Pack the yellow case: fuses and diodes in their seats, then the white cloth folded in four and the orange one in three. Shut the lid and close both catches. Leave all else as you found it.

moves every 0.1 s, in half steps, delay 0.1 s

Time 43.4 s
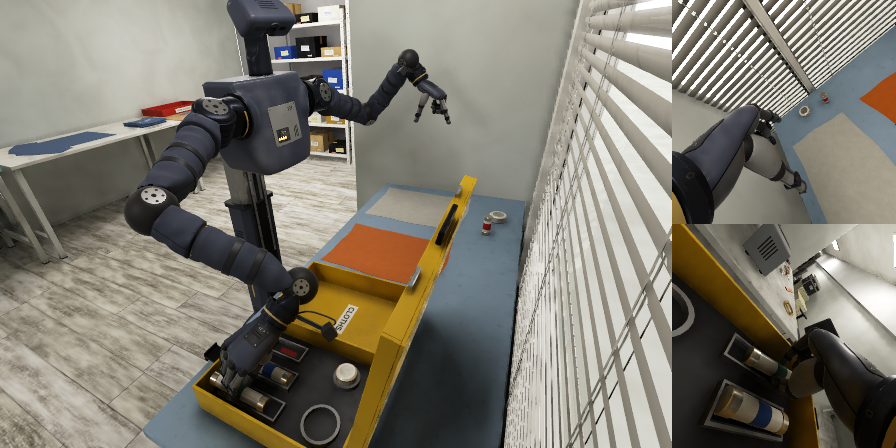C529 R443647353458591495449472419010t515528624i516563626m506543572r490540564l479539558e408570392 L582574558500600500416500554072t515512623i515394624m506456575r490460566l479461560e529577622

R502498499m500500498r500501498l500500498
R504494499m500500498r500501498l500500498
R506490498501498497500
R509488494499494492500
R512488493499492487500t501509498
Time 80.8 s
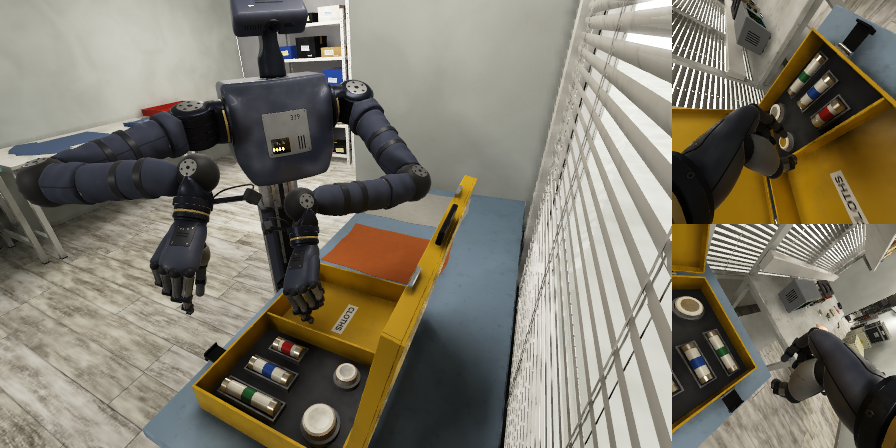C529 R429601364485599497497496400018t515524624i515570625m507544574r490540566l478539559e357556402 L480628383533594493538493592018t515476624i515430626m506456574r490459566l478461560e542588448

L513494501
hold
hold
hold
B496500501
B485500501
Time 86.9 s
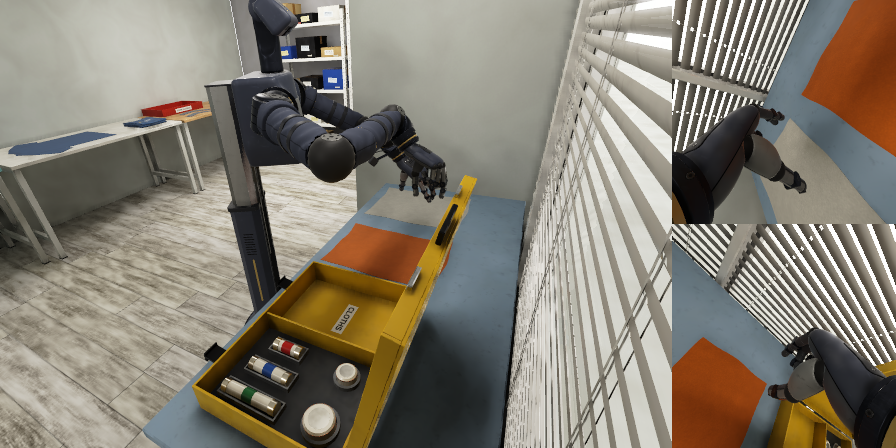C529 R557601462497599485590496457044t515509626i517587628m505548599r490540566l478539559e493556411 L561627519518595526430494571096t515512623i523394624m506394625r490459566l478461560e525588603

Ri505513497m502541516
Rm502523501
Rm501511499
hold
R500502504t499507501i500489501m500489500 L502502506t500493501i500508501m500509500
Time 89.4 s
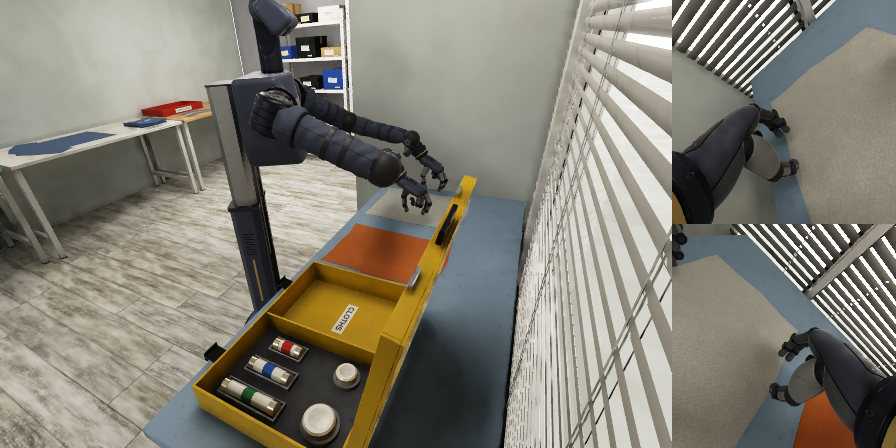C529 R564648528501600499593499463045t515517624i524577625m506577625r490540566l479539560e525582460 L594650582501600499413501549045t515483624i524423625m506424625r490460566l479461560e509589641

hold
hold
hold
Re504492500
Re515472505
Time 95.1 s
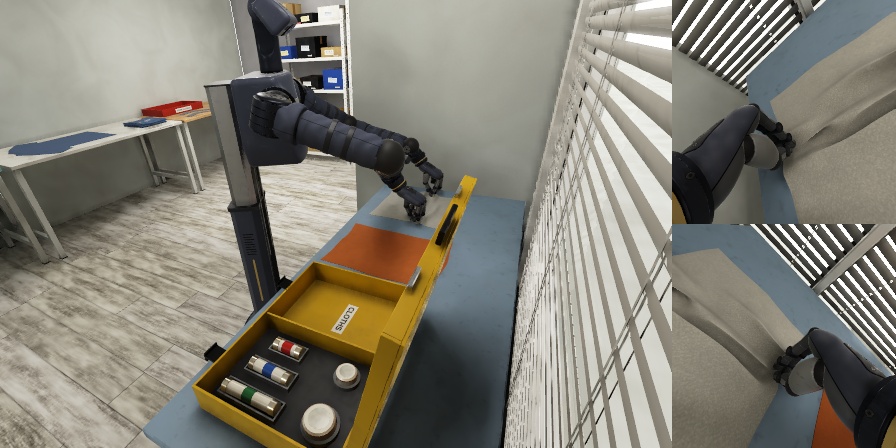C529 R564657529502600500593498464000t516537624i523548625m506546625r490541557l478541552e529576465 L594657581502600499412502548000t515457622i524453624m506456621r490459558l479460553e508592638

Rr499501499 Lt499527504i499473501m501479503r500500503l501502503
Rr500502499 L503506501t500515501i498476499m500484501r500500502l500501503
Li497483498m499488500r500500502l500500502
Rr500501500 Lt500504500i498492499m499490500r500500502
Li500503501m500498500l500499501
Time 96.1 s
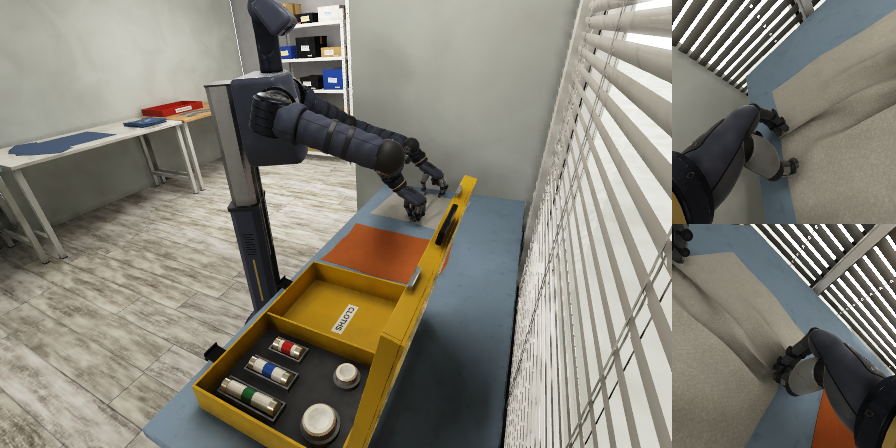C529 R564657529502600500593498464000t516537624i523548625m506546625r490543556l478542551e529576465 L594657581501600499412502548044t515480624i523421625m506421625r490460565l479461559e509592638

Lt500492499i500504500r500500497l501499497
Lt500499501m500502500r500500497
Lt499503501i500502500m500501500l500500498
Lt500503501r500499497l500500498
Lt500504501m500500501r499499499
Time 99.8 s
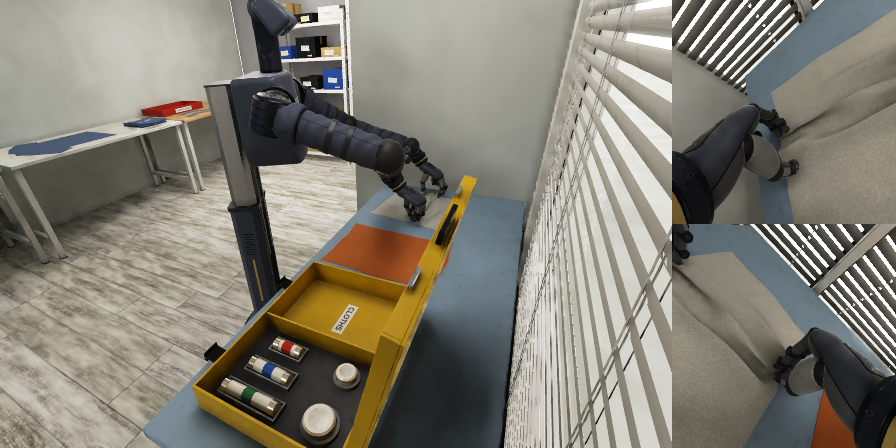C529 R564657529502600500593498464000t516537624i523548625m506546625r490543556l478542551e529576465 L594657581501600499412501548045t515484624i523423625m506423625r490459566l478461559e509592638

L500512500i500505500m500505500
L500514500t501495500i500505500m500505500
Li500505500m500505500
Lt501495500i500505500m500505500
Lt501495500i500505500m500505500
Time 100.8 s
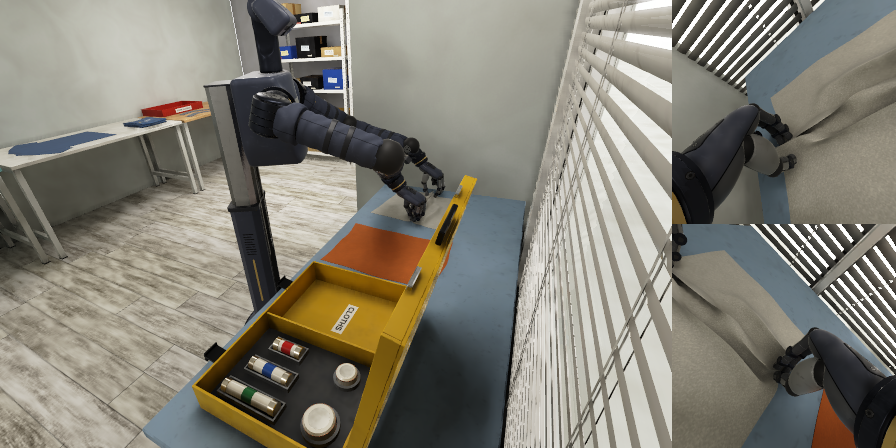C529 R564657529502600500593498464000t516537624i523548625m506546625r490543556l478542551e529576465 L594657581501600499412502548020t514474625i524439626m506440625r490459566l478461559e509592638

Lt501493500i500506500m500505500
Lt501493500i500506500m500505500
L500514500t501493500i500506500m500505500
Lt500493499i500507499m500505500
Lt500497499i500508498m500506499
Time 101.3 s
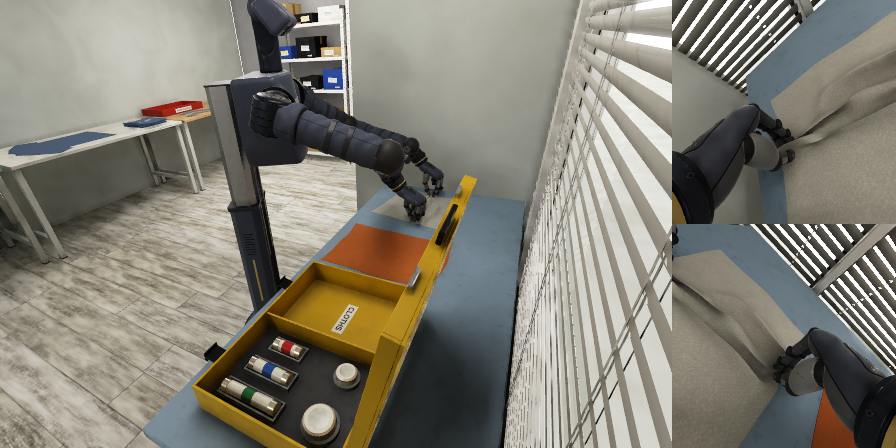C529 R564657529502600500593498464000t516537624i523548625m506546625r490543556l478542551e529576465 L594657581502600499412502548005t515467625i524446626m506447626r490459566l478461559e509592638

Lt501496499i499505499m500504499
Lt502485496i497507498m499505497r500500499
Lt503472489i495512494m499511493r500500497l501500498
Lt505461481i494518491m498516489
Lr500500497l501500497
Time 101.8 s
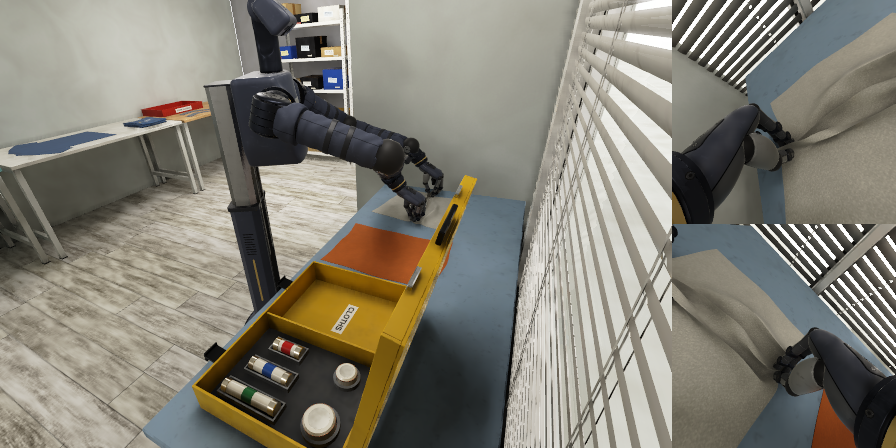C529 R564657529502600500593498464000t516537624i523548625m506546625r490543556l478542551e529576465 L594657581502600499412502548001t514465625i523449626m509449625r490459564l479461558e509592638

Lm496516490r500500497
Lm497517490r500500497l500500498
Lt505464482r500500497l500500498
Lr500500497l500499498
Ll500499498
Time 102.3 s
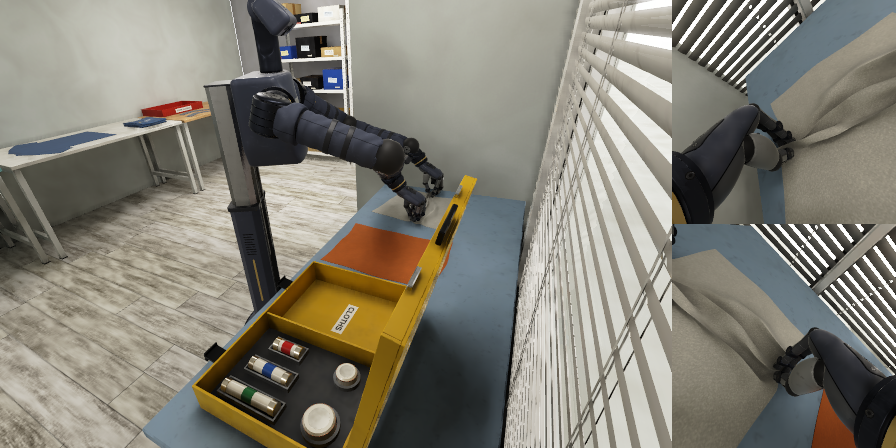C529 R564657529502600500593498464000t516537624i523548625m506546625r490543556l478542551e529576465 L594657581502600499412502548000t514464624i525450626m506448625r490460560l479460554e508592638

R499508498t503532485m498485491 L501510502t505465483i494517492m498517490r500499498l500499498
R501500497t503531486i496485493m498486491 L499502503t505467485i494516493m498516491l500499498
R501486497t503530486 L501488502r499499498
R502464495500502500500t502530487m498487492 L506466498500502500500t505468485m498515491r499499499l500499499
R502444495500506500500t502529487 L511442489500506500500t505468486
R505430491500512500500i496485493 L522428479500512500500m498515492r500498499
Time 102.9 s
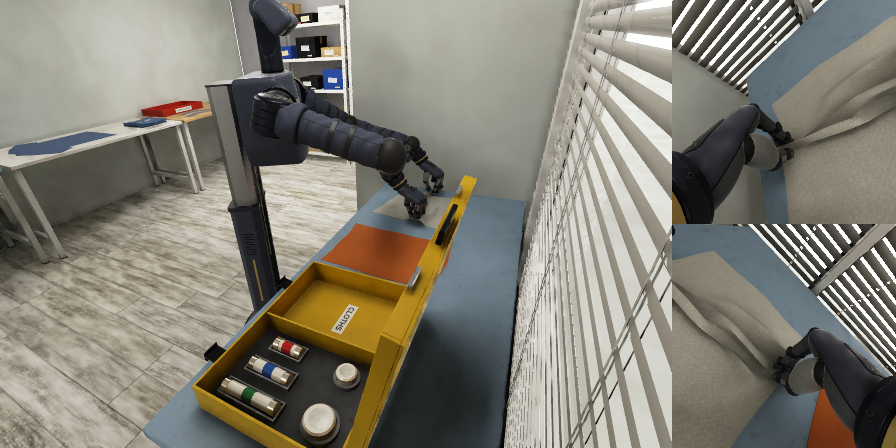C529 R565653528501600500593499464000t516537624i523549625m506546625r490543556l478542551e529574464 L594654580501600499413501549001t514464625i523449626m507448626r490458556l478458551e509591639

R509424486500518500500 L535422465500518500500
R514422482499522498500 L552422452499522498500
R516422481497524499500 L559422447499524498500t505468486
R520420479497524499500 L557420449499524498500
R524414478497520499500t502528488 L555414455499520498500i496516493
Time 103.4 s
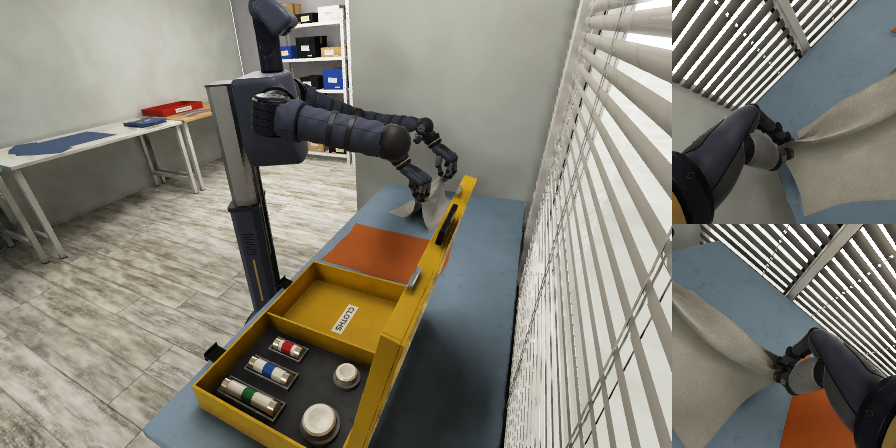C529 R567633524502600499586497449000t516537624i523549625m506546625r490543556l478542551e531564461 L605634571502600498422502562001t514464625i523450626m505448626r490457556l478458551e519582631

R529408476497514499500 L551408461497512497500
R532412479497508497500 L544410470497506497500
R531426481 L536424477499504496500
R525450486499500498500 L526448485499502496500
R518480491 L516480492
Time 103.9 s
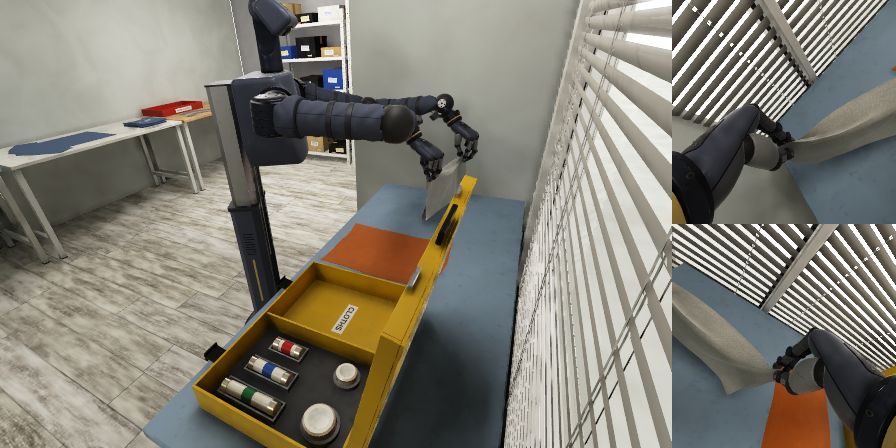C529 R575611519504600497579495439000t516537624i523549625m506546625r490543556l478542551e532552458 L618611561504600496430505571001t514465625i523450626m505448626r490457556l478458551e530570617

R509506496 L509506496
R504524499 L504524499
R497534503 L497534503e497512503
R487540511 L488540513e492518518
R475546525 L477546524e483526534
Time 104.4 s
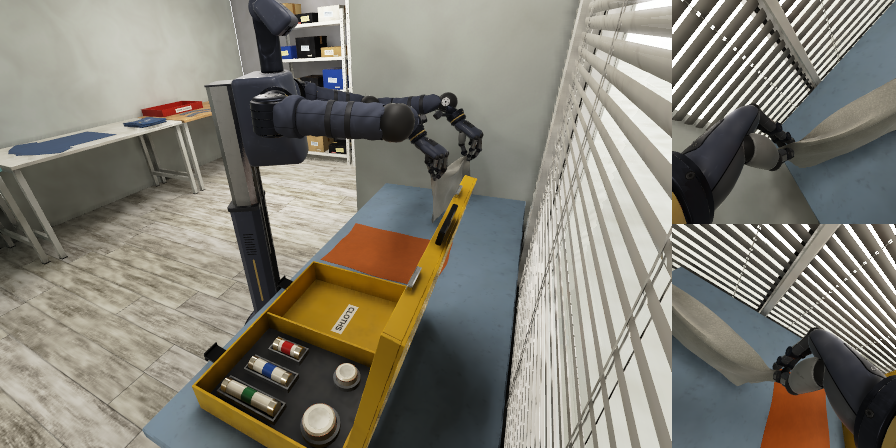C529 R577612517504600497579495440000t516537624i523549625m506546625r490543556l478542551e532552458 L620613560504600496430506571001t514465625i523450626m505448626r490457556l478458551e531570614

R462554539 L463554538501500502500
R453560551501500502500 L451562549
R447564555e507532551 L445566556501500502500
R442568559501500502500e507528555 L444568559501500502500
R442568559503500503500 L442566559501500504500
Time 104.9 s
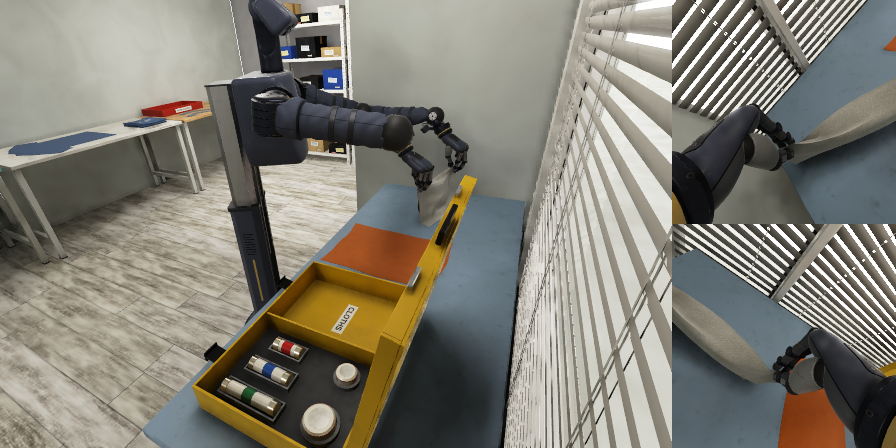C529 R567627528504600497579495440000t516537624i523549625m506546625r490543556l478542551e533561467 L610627571504600497429505571001t514465625i523450626m505448626r490457556l478458551e523579628

R441566558 L442566559
R443566557 L441566558503500501500
R445564556501500502500 L445566556503500501500
R448560553 L448560553501500504500
R454552546501500502500e480548549 L454554546
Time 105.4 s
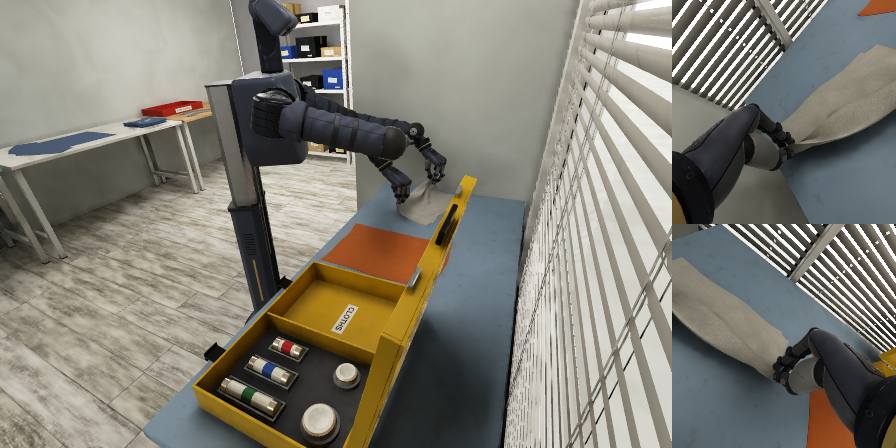C529 R552645543502600499579498439000t516537624i523549625m506546625r490543556l478542551e532572483 L594645586502600499429503571001t514465625i523450626m505448626r490457556l478458551e509587643

R463542538e476552533 L463544536
R472532526t502526488i496487494m498489492e478546520 L472532528t504470487i496514494m500514492
R481522518t500514494i499498498m500500497r500499502l500500501e481536512 L481520518t503483494i499504498m500503496r500501502l500501501
R489512511t499496499i500512501m500515500r500499505l500499504e487524505 L489510511t502502499i502489500m502489499r500502507l501501504
R492504507t498487500i501519500m500523501r500498509l501498504e489520500 L494504507t502511500i503484501m502484500r500502506l501502508
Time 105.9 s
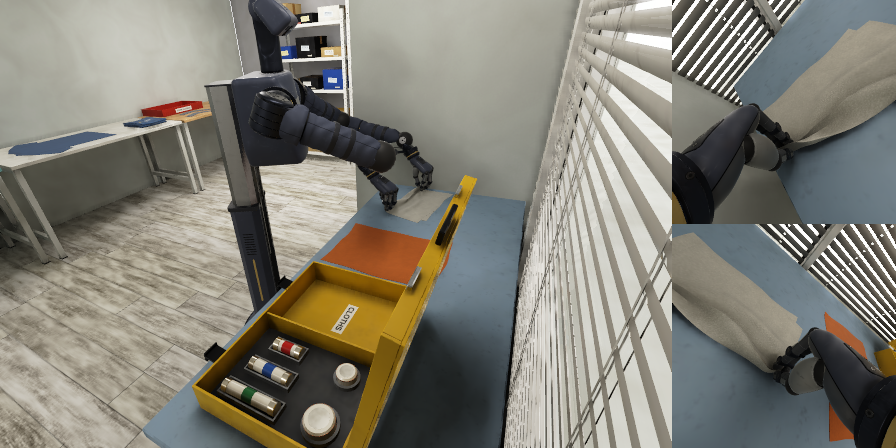C529 R543655552501600499579498439000t517537624i524550625m507548625r490543556l478542551e527584492 L585656595501600499429502571001t513464625i521448626m503448625r490457556l478458551e500589649

R492498507t498484502i500517501m499521501r500498507l501498506e491516499 L494500507t501514500i501483499m502484500l501502506
R490494508t499490501i500511499m500510500e492514501 L490494508i500490499m501491500r500500502
R487486511i500503500m500501500r500500502l500499503e493512503 L487484511t500502500i500498499m501498500r500500502l500500502
R488470513t500492500i500508500m500506500r500500501e494510502 L486470514t500507500i500492500m500493500r500500502l500500501
R497458508500496500500m500507500e503496497 L488458509500498500500t500507500r500500502
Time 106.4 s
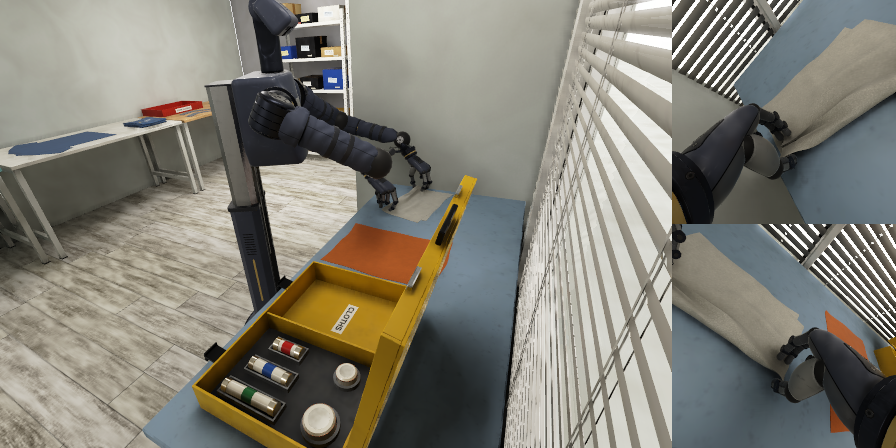C529 R540654555501600499580499439030t515524624i524569625m506570625r490540565l479539559e524589493 L583655598501600499429501571030t515476624i524431625m507430625r490459563l479461559e498589651

R512454497500492500500 L490452502500494500500m500494500
R529456486502484499500 L488456496499486503500r500501501
R547466477502476499500e534436461 L483466494497480503500r500501501e487480520
R560476472500468500500e536422456 L478476494496474501500
R568482471500464500500e526434447 L474484493494470502500
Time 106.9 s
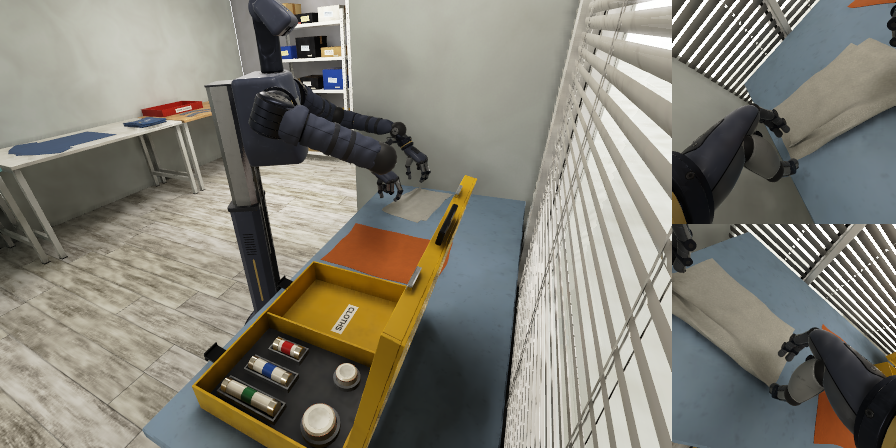C529 R545644554501600500586499449045t515517624i524577626m506577625r490540566l478539559e528581488 L579644598500600498423501564044t515483624i524423625m507423625r490460566l479461559e495584657

R570486470500462500500 L470488495495468504500
R572488470500462500500 L470490495495468504500
R570490470502460499500 L470490490495468504500
R566494476502460499500 L473494487495468504500
R559500485502462499500 L476500484496468501500
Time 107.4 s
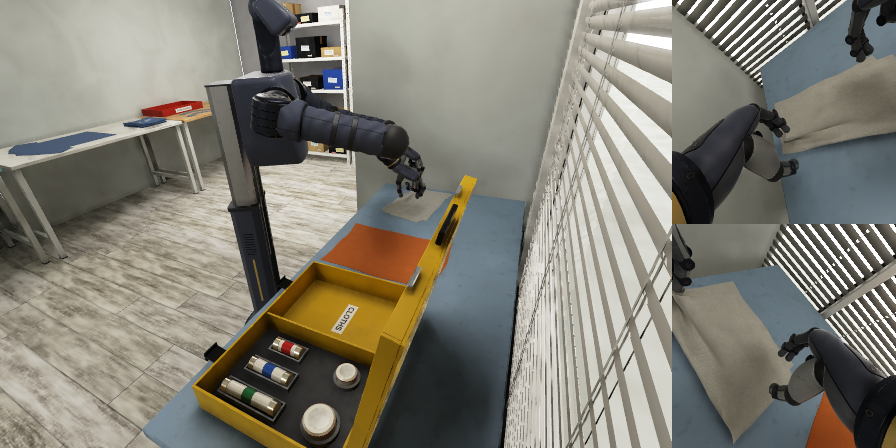C529 R564640546501600500598499482045t515517624i524577626m506577625r490540566l478539559e533568473 L572640596499600493408502539045t515483624i524423625m507423625r490460566l479461559e489583661

R549506498502462499500 L480508478496468501500
R542512507500460500500 L482512475496468501500
R539514511500460500500 L485514472498468501500
R537516513502462499500 L486518469498470501500
R536518514502462499500 L484518465497470499500
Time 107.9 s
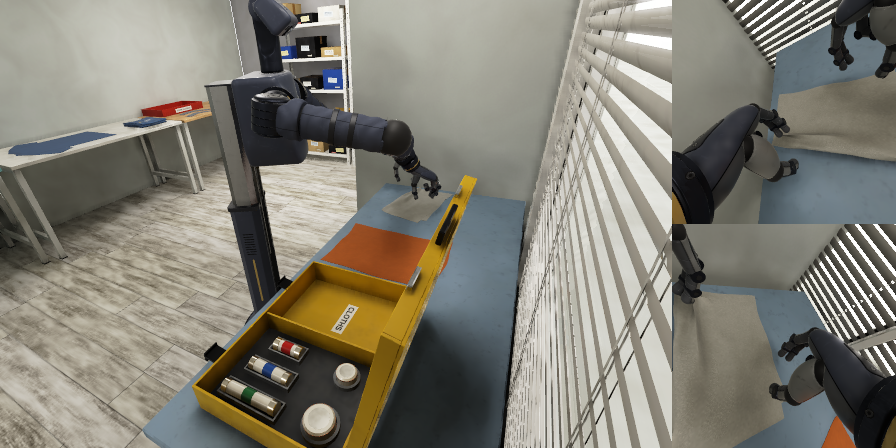C529 R577642546501600500598499518045t515517624i524577626m506577625r490540566l478539559e533564468 L566642590500599490401501510045t515483624i524423625m507423625r490460566l479461559e487590658

R534518515502462499500 L485518467497468499500
R536516514502462499500e499510509 L486516469498468501500
R534516515500462500500 L486516469498470501500
R529516512500466500500 L486516471498474501500
R525510509502472499500 L489514477498480501500
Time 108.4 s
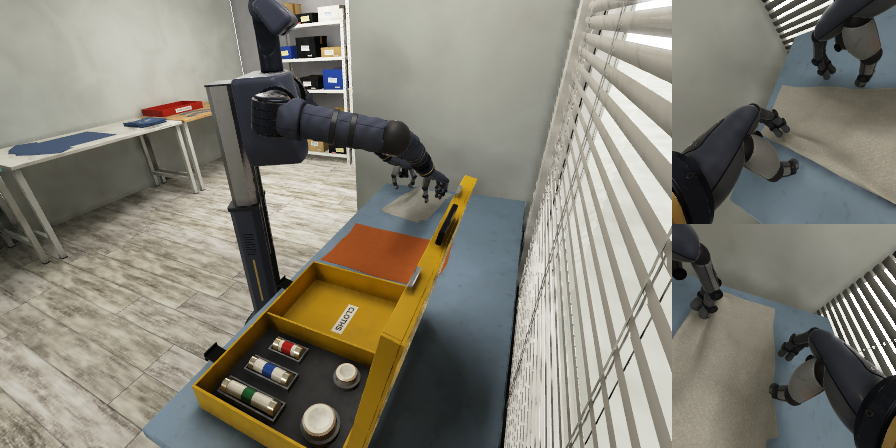C529 R586647550500600501586499551045t515517624i524577626m506577625r490540566l478539559e533565471 L563647582504599488402501482045t515483624i524423625m507423625r490460566l479461559e487601648

R517508506502482499500 L492508486498486501500e504514483
R510504505500490500500 L494504491500492500500e505506491
R505502502500496500500
hold
L500500500500500500500
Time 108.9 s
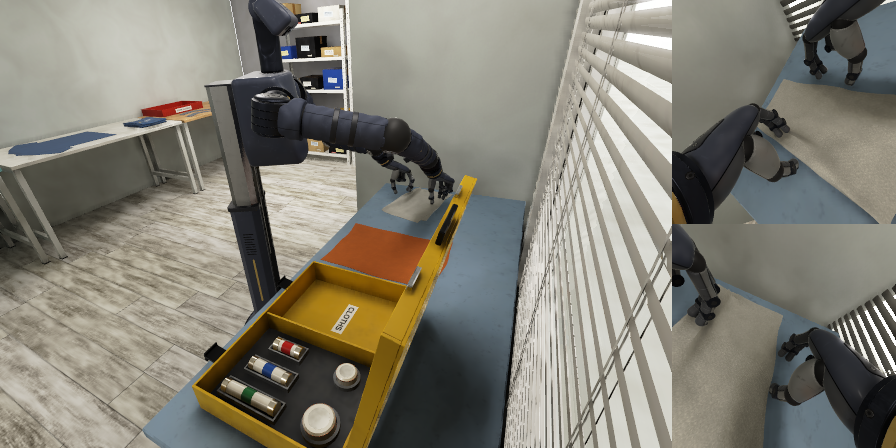C529 R591649551500600502577499564045t515517624i524577626m506577625r490540566l478539559e534564474 L561649578505599487404501470045t515483624i524423625m507423625r490460566l479461559e488605644

hold
R497504503501498502500 L502504499
R495516515506494504500 L507514495500498500500
R494528522509492507500 L507528491
R495538521509492507500 L507540491500498500500
R498538516506494504500 L506540493
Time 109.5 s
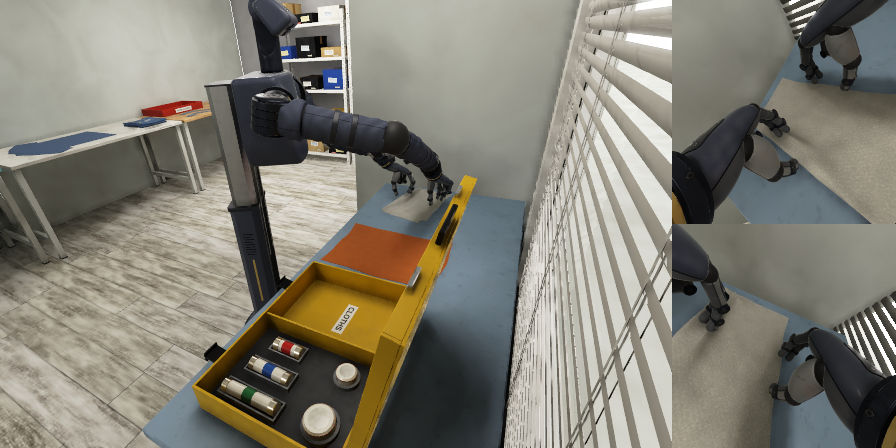C529 R590652554497600505575499566045t515517624i524577626m506577625r490540566l478539559e533567476 L562652577505599487405501470045t515483624i524423625m507423625r490460566l479461559e488606642

R497528510 L503528497
R499514503 L499514498
R497512499 Lm500499501
Rt501501500
Rm500501501 Lt500501501m500500502
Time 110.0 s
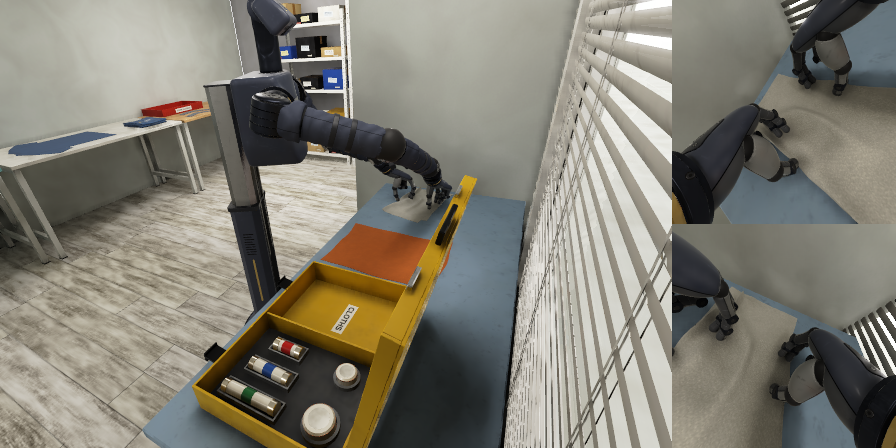C529 R589656556496600508573498568045t514517624i524577626m506576625r490540566l478539559e532572480 L563657576506599487405502469044t515482624i524423625m507423624r490460566l479461559e488608640

Lt500502501
Rt501505500i500494500m500496501 Lt500496500i500505500m500504501
Lt500495500m500505500
Ri500494499m500496500 Li500505500
Rt500504500i500494499m500496500 Lt500496500i500505500m500504500
Rt500504500i500495500m500496500 Lt500496500i500505500m500504501
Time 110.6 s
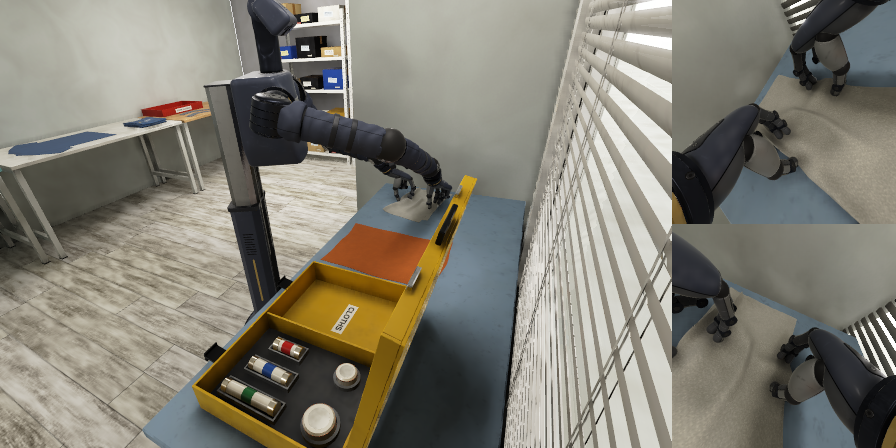C529 R589656557496600508573498568037t515519624i524571625m506573625r490540566l478539559e532572479 L563657576506599487405502469037t515480624i524428625m506427625r490460566l479461559e488608640

Rt500504500 Lt500495500i500505500m500504501
Rt500505500i500496500m500496501 Lt500495500i500505500m500504501
Rt500505500i500495500 Lt500495500i500505500m500504500
Rt500505500i500495500m500496501 Lt500495500i500505500m500504500
Rt500505500i500495500m500496500 Lt500495500i500505500m500504501
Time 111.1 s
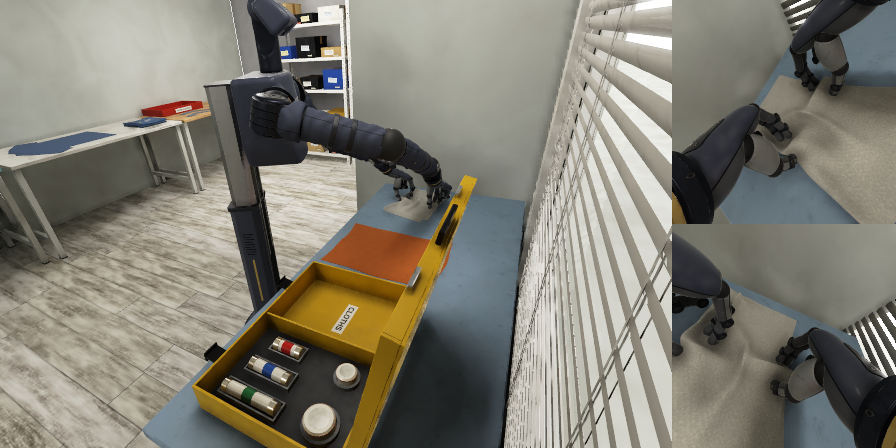C529 R589656557495600508573498568027t515523624i524563625m506567625r490540566l478539559e532572479 L563657576506599487405502469025t515474625i524436625m507433625r490460566l479461559e488608640

Rt500505500i500495500m500496500 Lt499495500i500505500m500504501
Rt500506500i500495500m500496501 Lt499495500i500506500m500504501
Rt500506500i500495500m500496501 Lt499494500i500506500m500504501
Rt500506500i500494500m500496501 Lt500494500i500506500m500504501
Rt500507499i500494499m500495500 Lt500493499i500507499m499500500
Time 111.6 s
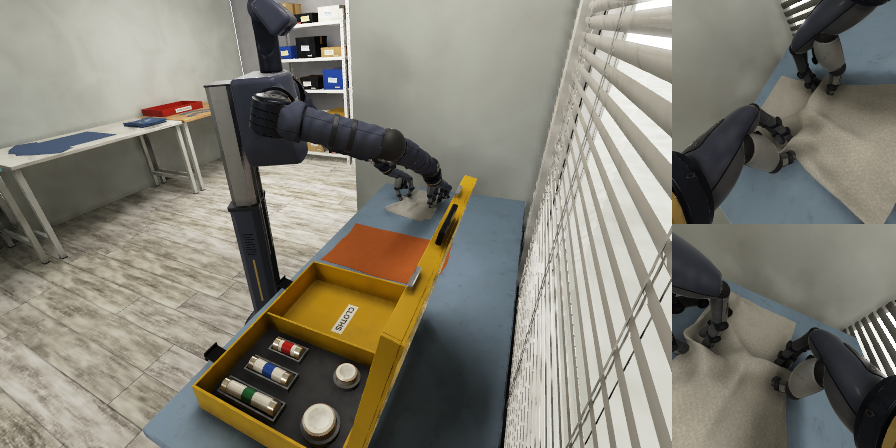C529 R589656557495600508573498568015t515528625i524556626m506561625r490540566l478539559e532572479 L563657576506599487405502469012t515468625i524444626m507439625r490460566l479461559e488608640

Rt500507499i499493499m500495500 Lt500493499i500507499
Rt500502499i499493498m500495500 Lt500494500i499506499
Rm500496501
Rm500496501 L499514503t500494498m500501500
R499514496499500503500t501504500i499499500m500499500 L499514503t501480492i496511496m500509497r500499498l500500498
